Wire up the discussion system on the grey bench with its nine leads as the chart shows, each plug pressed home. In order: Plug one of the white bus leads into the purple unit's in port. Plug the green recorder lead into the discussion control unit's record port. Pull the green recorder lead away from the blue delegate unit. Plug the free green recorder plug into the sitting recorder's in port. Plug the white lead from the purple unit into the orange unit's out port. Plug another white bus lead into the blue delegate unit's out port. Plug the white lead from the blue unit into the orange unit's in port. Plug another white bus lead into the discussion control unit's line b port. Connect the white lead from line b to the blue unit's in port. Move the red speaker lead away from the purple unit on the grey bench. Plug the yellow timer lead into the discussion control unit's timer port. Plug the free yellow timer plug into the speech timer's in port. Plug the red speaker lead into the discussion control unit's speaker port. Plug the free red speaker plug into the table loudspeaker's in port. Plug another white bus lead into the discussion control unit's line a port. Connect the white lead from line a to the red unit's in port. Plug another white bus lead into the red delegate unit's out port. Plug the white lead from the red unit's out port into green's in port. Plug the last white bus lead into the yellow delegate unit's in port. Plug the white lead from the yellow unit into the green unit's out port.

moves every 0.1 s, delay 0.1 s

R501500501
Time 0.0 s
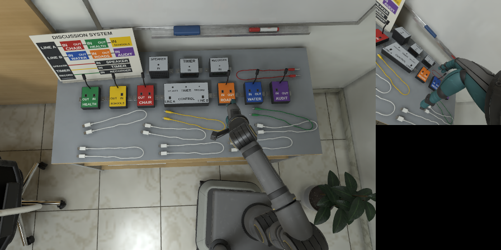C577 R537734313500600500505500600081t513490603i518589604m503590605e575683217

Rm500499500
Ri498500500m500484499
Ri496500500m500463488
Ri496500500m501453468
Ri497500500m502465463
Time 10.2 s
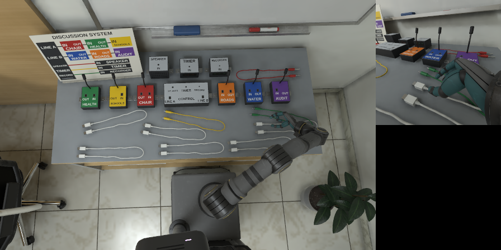C577 R602810329426567495492500600015t513520604i513559606m505536563e581741277

R475519496500505500500
R477519496
R482515498
R489511500499501500500e496500505
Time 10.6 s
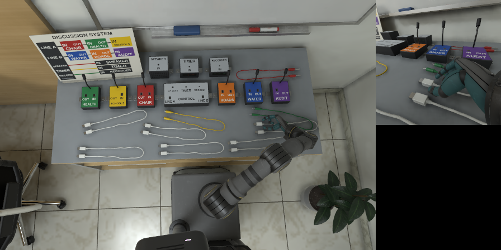C577 R594817328426567498498500600015t513520604i513559606m505536563e578737277

R493507500e497501505
hold
R498502500500500500500i500500499
R499502500
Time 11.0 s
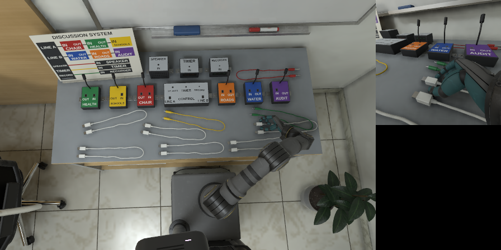C577 R592819328426567499498500600015t513520604i513559606m505536563e577737279

hold
hold
Rt499505499i500495499m500500499
Rt500510498i501490498m500500497
Rt500512497i501488497
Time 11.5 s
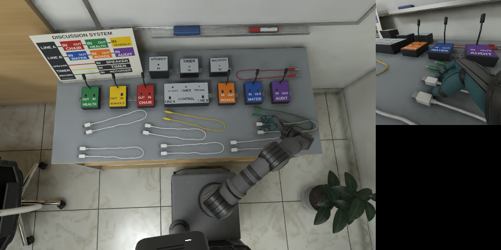C577 R592819328426567499498500600012t514522604i513557604m505536562e577737279

Rm500500497
Rt499505499i500495499m500500497
Rt499501500i500499500
Rt499500500m500500497
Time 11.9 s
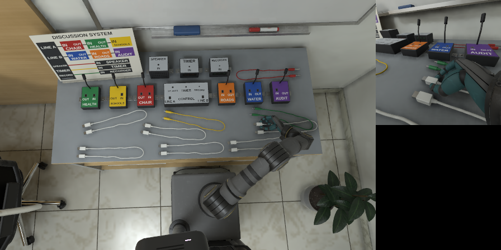C577 R592819328426567499498500600005t514527603i513552604m505536558e577737279

Rt499502500i500498500
R500499501t500504499i501496499m500500497
R501490502t500505499i501495499
R502480506500500498500t500507498i501494498m500501498
R503471510500500489500t499503499i500498499
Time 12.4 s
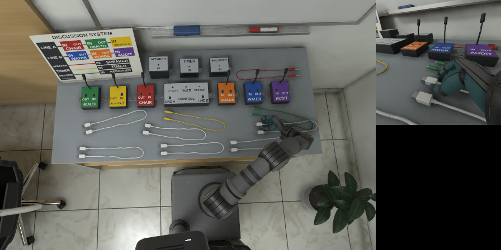C577 R592818328426567499498500600005t514526603i514552604m505536554e577737279

R504469515500500479500t500502500i500499500
R505469520500500472500m500500501
R506472523501500469500i500497500
R508475525501500469500
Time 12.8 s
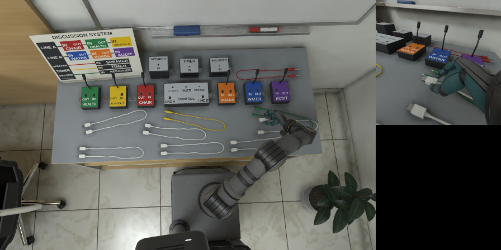C577 R594809333440580499498500600006t513527604i513553604m505537553e570726278

R508478526500500468500m500500501
R509480527500500468500t500504499i500495499
R508482529500500468500t500505499i501494499
R509485530500500469500t500507498i501493498m500500499
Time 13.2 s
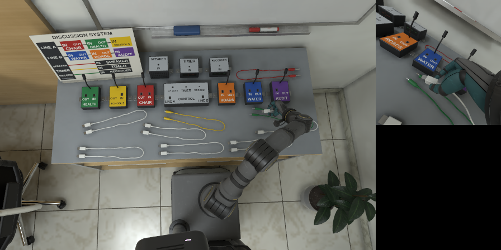C577 R598801341474597499498500600006t514526604i513552605m505537555e559717277

R509488530500499469500t500508498i501492497
R509490531501500468500t501509498i501491497m500501498
R509492531501500468500t501509497
R510494531501500468500t501511497i502490497
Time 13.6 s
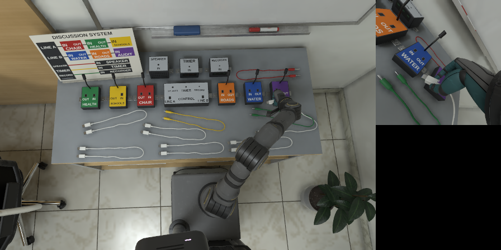C577 R602797352511599500498500600005t513527604i513551604m505537553e551714278

R510498532500500468500
R510503532500500468500
R510507531500500469500
R508512525501500474500
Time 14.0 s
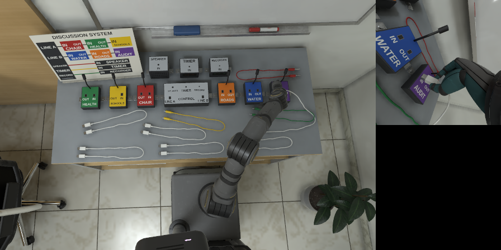C577 R607795363547588501498500600005t514528604i514551605m505538553e544716283

R506515518501500480500
R503516510
R502513505500500495500t501508498i501491497
R501508502t500504499i500495498
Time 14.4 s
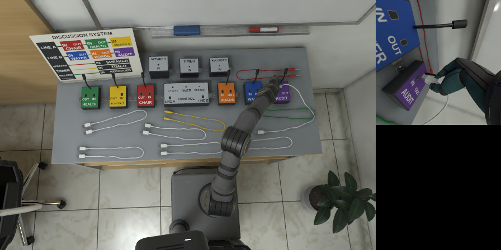C577 R610799370568573502498500600005t514528604i514551605m505538553e541722290

Rt500503499i500496499m500499501
Rm500499502
hold
Rm500500502
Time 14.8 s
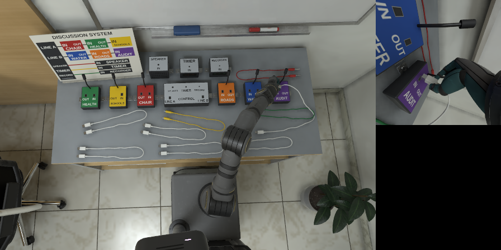C577 R610801371569572502498500600005t514527604i513552605m505537553e541723290

R500500500500500499500
R500501500499500496500
R499502500498500493500e493503504
R498502500498500490500
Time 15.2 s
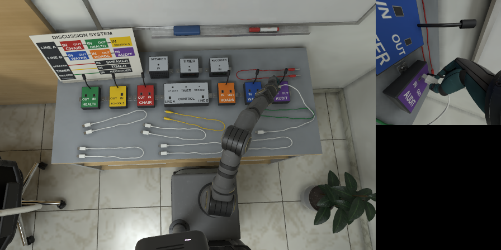C577 R610801371570571501498500600005t514527604i513552605m505537555e541723291

R498502500498500489500
R498503500498500489500
R499503500498500489500
R499503500498500489500
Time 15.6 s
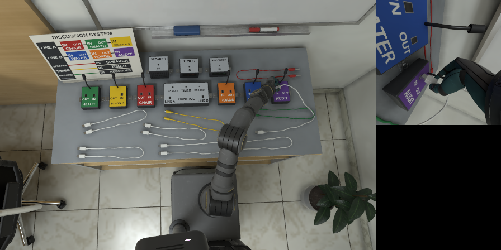C577 R610802371578562500498503600005t514527604i513552605m505537555e538725292

R499503500498499489500
R500503500498500492500
R500503500499500496500
R501502500
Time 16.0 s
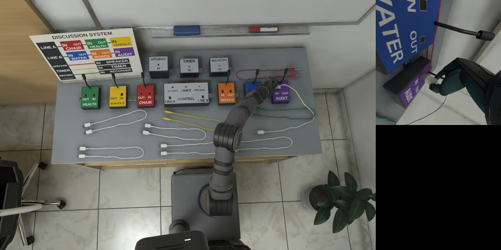C577 R610803370585552499498505600005t514527604i513552605m505537555e534728294

R501501501
R502501501
hold
R501503500
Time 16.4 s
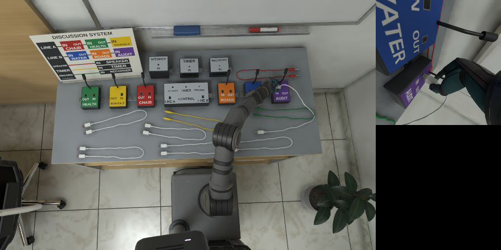C577 R610803371586551499498505600005t513527604i513552605m505537555e534729295

R500504500
hold
hold
hold
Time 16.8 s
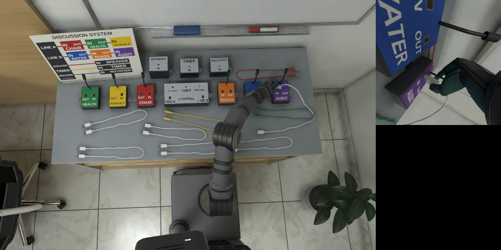C577 R610804371586551499498506600005t513527604i513552605m505537555e534729295

R500498500
R500496500
R499496500501500497500t502504499
R499497500502500494500
R498499499503499492500
